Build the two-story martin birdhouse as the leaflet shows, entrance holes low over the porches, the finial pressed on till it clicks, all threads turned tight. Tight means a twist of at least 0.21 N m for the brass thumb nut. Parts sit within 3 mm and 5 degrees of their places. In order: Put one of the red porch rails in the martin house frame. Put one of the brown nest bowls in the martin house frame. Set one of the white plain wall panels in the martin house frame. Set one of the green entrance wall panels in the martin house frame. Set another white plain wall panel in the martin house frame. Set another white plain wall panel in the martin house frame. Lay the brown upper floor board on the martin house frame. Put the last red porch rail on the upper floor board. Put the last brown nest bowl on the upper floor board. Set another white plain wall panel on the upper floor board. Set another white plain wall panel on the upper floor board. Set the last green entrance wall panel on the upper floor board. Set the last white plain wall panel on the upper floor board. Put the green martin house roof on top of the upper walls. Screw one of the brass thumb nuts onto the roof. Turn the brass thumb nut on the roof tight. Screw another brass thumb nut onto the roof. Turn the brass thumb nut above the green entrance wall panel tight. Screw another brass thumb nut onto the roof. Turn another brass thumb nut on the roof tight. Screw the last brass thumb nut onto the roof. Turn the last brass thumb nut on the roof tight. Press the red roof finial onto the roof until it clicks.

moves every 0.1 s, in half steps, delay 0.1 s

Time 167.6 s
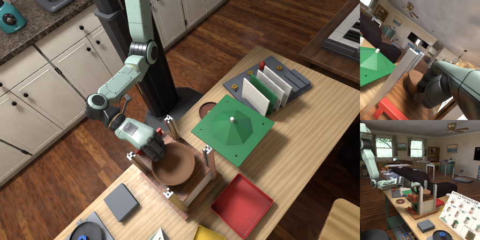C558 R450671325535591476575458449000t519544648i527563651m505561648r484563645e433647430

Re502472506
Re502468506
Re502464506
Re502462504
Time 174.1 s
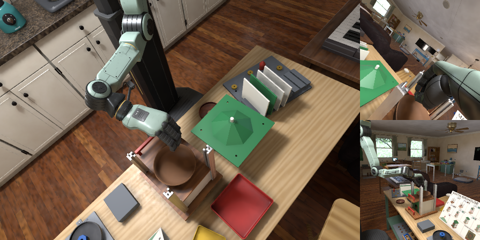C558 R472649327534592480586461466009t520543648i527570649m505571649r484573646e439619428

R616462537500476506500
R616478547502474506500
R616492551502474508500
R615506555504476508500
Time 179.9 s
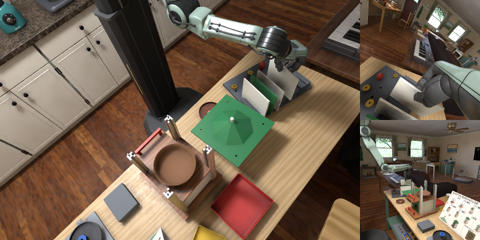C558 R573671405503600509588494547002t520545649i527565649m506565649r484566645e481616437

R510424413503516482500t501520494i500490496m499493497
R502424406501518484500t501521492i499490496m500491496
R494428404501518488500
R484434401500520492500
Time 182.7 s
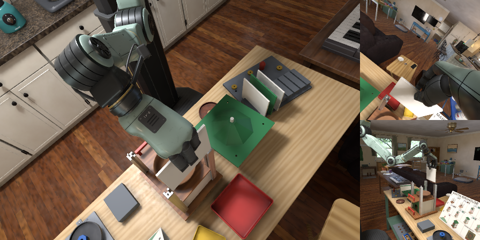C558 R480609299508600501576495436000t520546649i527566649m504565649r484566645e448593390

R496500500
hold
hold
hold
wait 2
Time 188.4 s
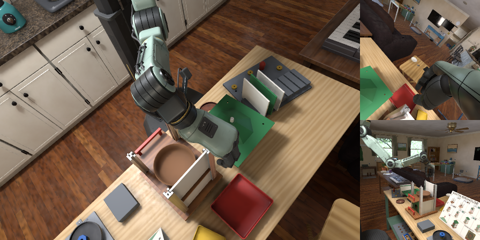C558 R507636312501600503590501457013t519540649i527572650m505572650r484573645e461602401

R595530576502472498500
R590538580502472498500
R584542586502472498500
R578542591502472498500
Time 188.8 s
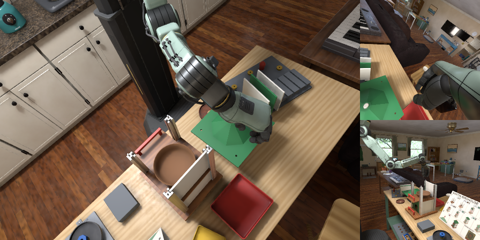C558 R528643329500600504597501477013t519540649i527572650m505572650r484573645e468606409

R572546593502472500500
R568548595502472500500
R564548597502472498500
R558550600502472498500
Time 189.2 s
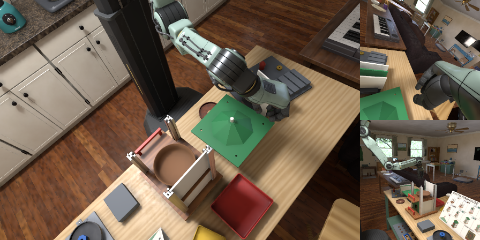C558 R542652348499600504600501496013t519540649i527572650m505572650r484573645e472610416

R553550602502470498500
R549550604502470498500
R543552606502472500500
R539552606502472500500
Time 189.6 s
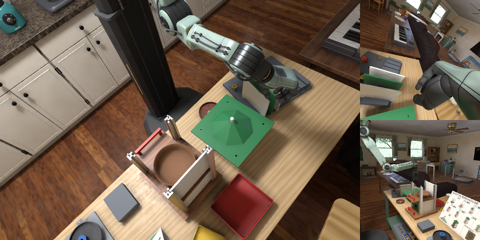C558 R555665373499600505598500521013t519540649i527572650m505572650r484573645e476615428

R533552607504470498500
R527550605504472498500
R520544589502476500500
R513534569502482500500
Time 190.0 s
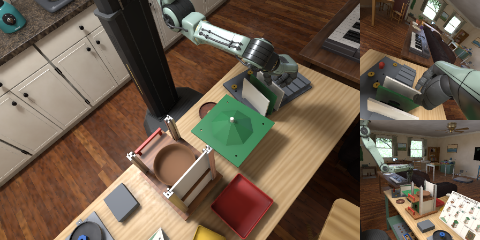C558 R561675394498600506592500540013t519540649i527572650m505572650r484573645e476617435

R506522546502488498500
R503512526502492498500
R500504510
hold
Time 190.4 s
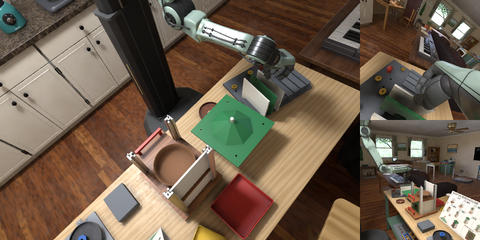C558 R563681405497600506587499549013t519540649i527572650m505572650r484573645e477618439

hold
hold
hold
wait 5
R498510498
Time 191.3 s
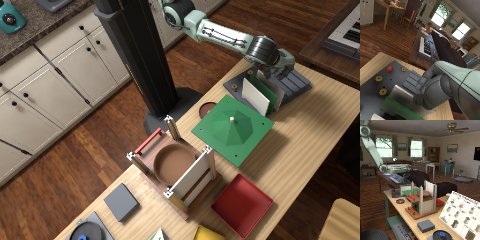C558 R563681406497600507587499549013t519540649i527572650m505572650r484573645e476618439

R498522498
R498532500
R500538500
R502534500
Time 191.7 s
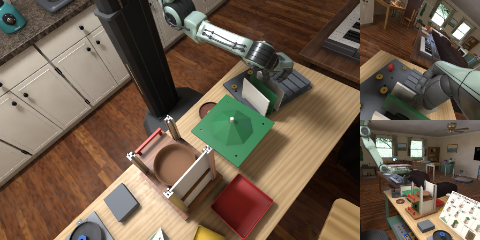C558 R563687405497600507587499549013t519540649i527572650m505572650r484573645e477618438

R502524502
hold
R500502500
hold
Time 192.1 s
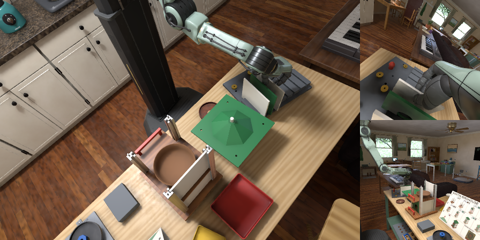C558 R563691405497600507587499549013t519540649i527572650m505572650r484573645e478617438

R500500500
Rt500509499i500495500m500493499r500495501
hold
Ri500494499m500493498r500494500
Rt501506499i500494498m501493497
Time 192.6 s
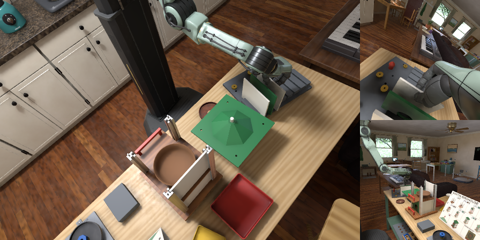C558 R563691405497600507587499549003t519545649i527568650m505567650r484569646e478617438

Rt501509498i500492497m501491496
Rt502513497i500490497m501491496
Rt502516495i499491497m501490495
Rt502519494i499490496
Rt501519493
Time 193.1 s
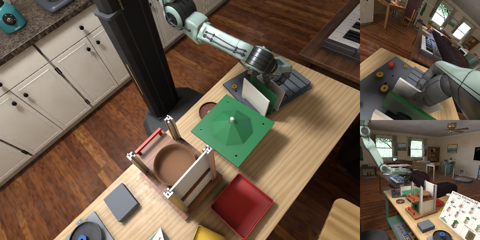C558 R563691405497600507587499549001t520545649i527565649m506565649r484566646e478617438

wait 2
R500490500
R500476500
R500458500
R500446500
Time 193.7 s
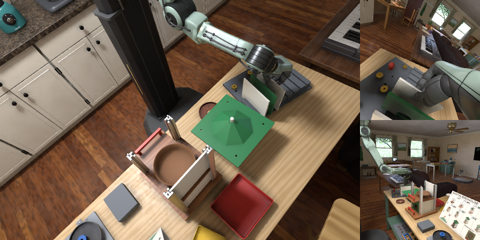C558 R563687405497600507587499549001t520545649i527565649m506565649r484566646e477618439

R502444494500504498500
R505446486502510496500
R511440467505520488500
R514430447507532480500
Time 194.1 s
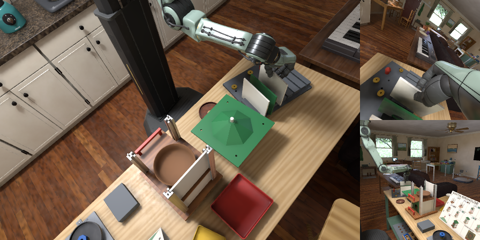C558 R564674403501600507590496544000t520545649i527565649m506565649r484566646e475618439

R509422432507544478500
R503420422505552478500
R488424420501556482500
R472430421497558488500
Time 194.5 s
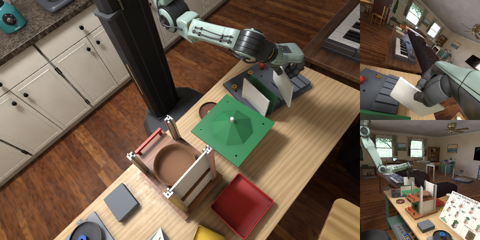C558 R566657388520598508597479511000t520545649i527565649m506564649r484566646e469620439

R461434424496558494500
R451438428498558500500
R443442430498560504500
R437446433498560506500
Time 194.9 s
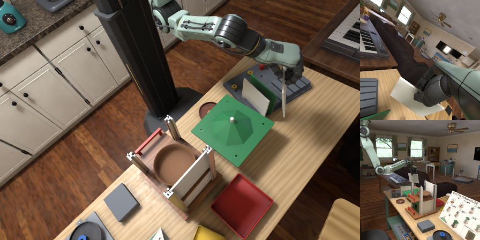C558 R557643371524597497592476468000t520545649i527565649m506564649r484566646e464622442

R431448435500560506500
R427450439502558508500
R423452443502558508500
R422452445504560508500
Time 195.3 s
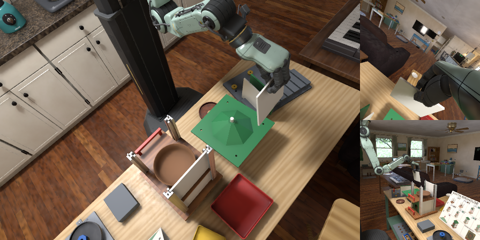C558 R544633358518598490573480435000t520545649i527565649m506564649r484566646e463622442

R420452450504560508500
R418452452506558508500
R416456456506558508500
R416456458506560508500
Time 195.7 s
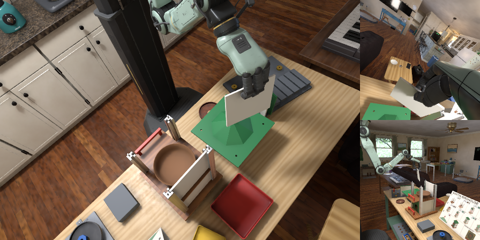C558 R523621345508599488533486407000t520545649i527565649m506564649r484566646e466620435

R414460460508560506500
R412464462508558504500
R412470466506558502500
R412474468506560500500
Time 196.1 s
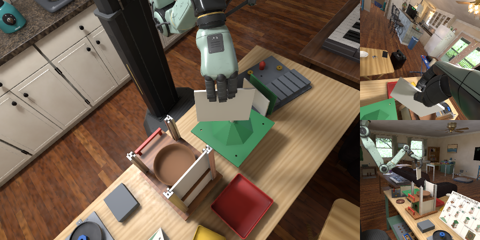C558 R504613337502600491490492401000t520545649i527565649m506564649r484566646e469615426

R414482468504558498500
R419488470502556498500
R431496475502548498500
R445498480500538500500
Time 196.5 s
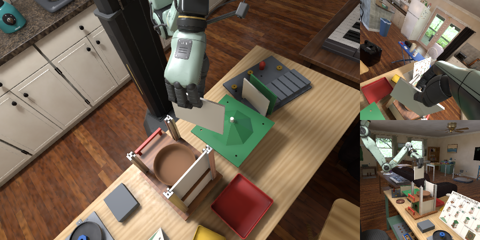C558 R486609330503600493449495414000t520545649i527565649m506564649r484566646e468612418

R461502488500526500500
R478500493500516500500
R490500498
hold
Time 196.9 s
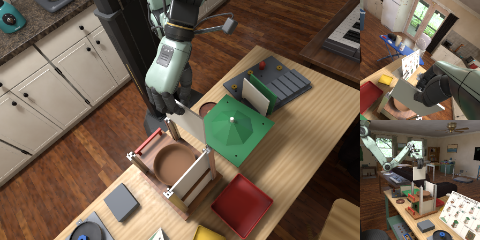C558 R479609327503600492435496424000t520545649i527565649m506564649r484566646e468611416

hold
hold
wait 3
R500504498
R498510498502500498500
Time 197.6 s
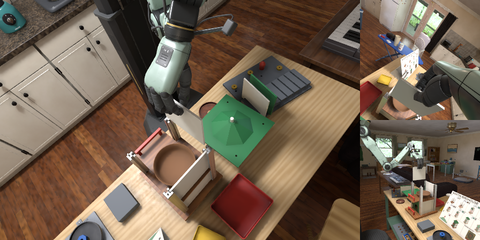C558 R479610327502600493435496424000t520545649i527565649m506564649r484566646e468611416

R498516498502502496500
R498520496502502496500
R498518498
R500514500500500498500
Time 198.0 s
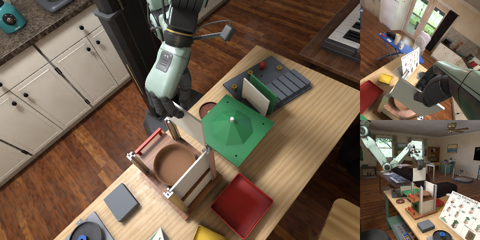C558 R478613327504600494434498425000t520545649i527565649m506564649r484566646e467612417

R500514500
R500514500
R500512500
R500508500
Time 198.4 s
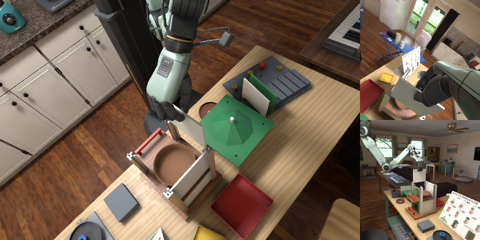C558 R478617327505600494434499425000t520545649i527565649m506564649r484566646e466613419

R500504500
hold
hold
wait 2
R498508500
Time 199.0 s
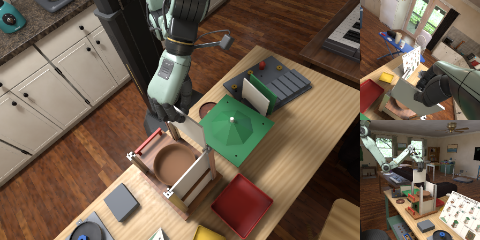C558 R478618327505600494434499425000t520545649i527565649m506564649r484566646e466613419

R498520500
R500536500
R500552502
R500566502
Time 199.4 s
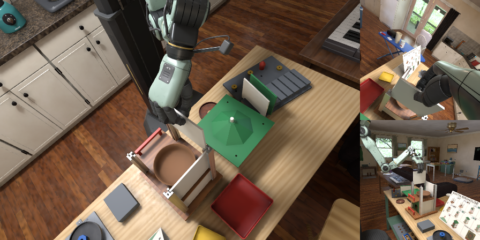C558 R478624326505600494434499425000t520545649i527565649m506564649r484566646e464615423

R500572500
R500574500
R500572500
R500564500
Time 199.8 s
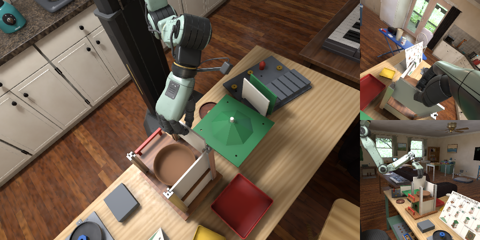C558 R478640327505600494434499425000t520545649i527565649m506564649r484566646e461618429

R500552502
R500536502
R498522500
R498510500
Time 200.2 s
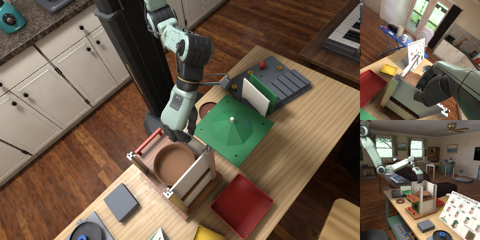C558 R478650327505600494434499425000t520545649i527565649m506564649r484566646e460619432

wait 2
R500500500t500502500i500499500m499499500
Rt500501500i500499500m500499500
Rt500499500i500501500m500501500r500501500
hold
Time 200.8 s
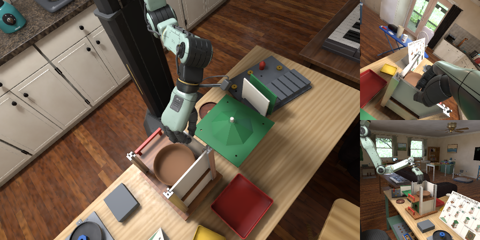C558 R478651327505600494434499425004t520543650i528566650m506565649r484567646e460619432

Rt500500499i500501499m500501499r500502500
Ri500501500m500501500r500502500
Rt500496499i500505500m501505500r500505500
Rt500495500i500505501m500506501r500505500
Rt500497500m499505501
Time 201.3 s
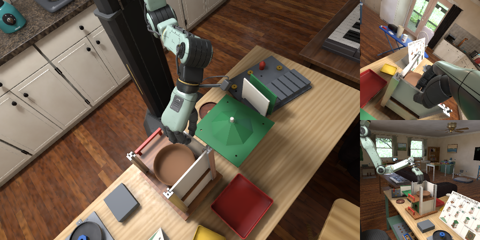C558 R478651327505600494434499425009t520541649i528569649m507569649r484570646e460620432

R500498500r500502500
R500488500t500497500i500504500m499505501r500504500
R500474500t500495500i500507500m500507500r500506500
R500456500
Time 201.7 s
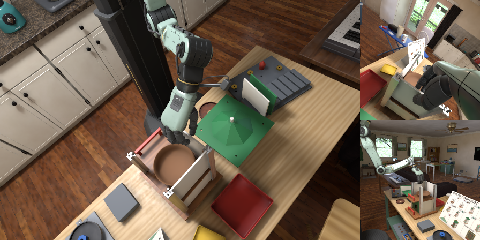C558 R478649327505600494434499425017t520538649i528574650m505574650r484575646e461619431

R500446500500498500500m500503500r500503500
R494454496500492502500
R484470491500484502500
R473490485498470504500
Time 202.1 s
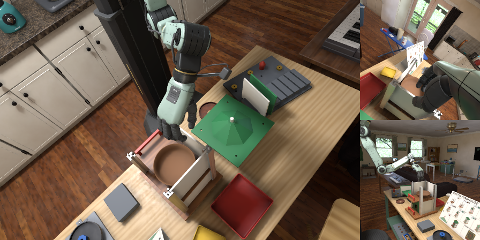C558 R477640326505600494436498423026t520534649i528579650m505579650r484579646e461618429

R463504484494458504500
R457514486492450504500
R458524490492446504500
R460532494490444504500
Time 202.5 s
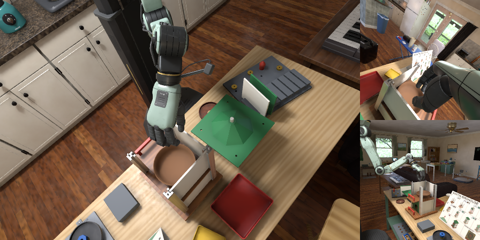C558 R469640322503600492467493406026t520534649i528579650m505579650r484579646e453621434

R462538496488444503500
R466540500488446503500
R470542503490448500500
R472542505490450500500
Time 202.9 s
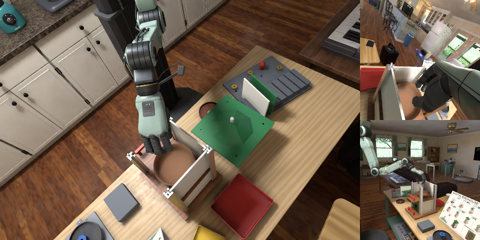C558 R462647321505599487503487401026t520534649i528579650m505579650r484579646e448623440

R472542507490452500500
R472542507492454498500
R474540505492454498500
R474540503492452498500
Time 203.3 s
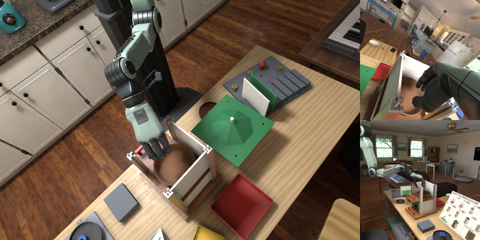C558 R456656323510598483539480410026t520534649i528579650m505579650r484579646e443623441

R474538505492456496500
R476534505492460496500
R482526505494468498500
R488516503498480500500
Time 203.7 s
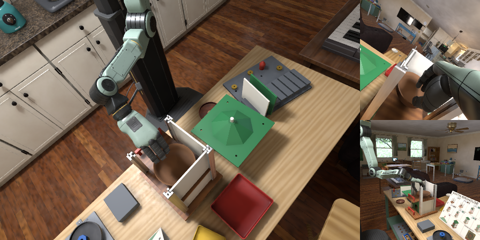C558 R451665323519596481568473432026t520534649i528579650m505579650r484579646e437621434

R494508500500490500500
hold
hold
R500500502500500500500
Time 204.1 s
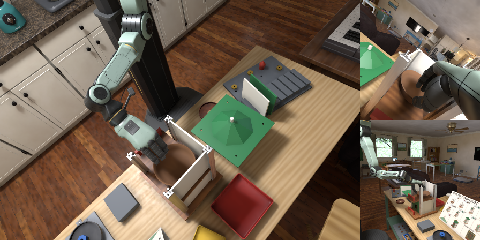C558 R450667324520596482573473437026t520534649i528579650m505579650r484579646e436620432

hold
R500500500
hold
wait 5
R500508500
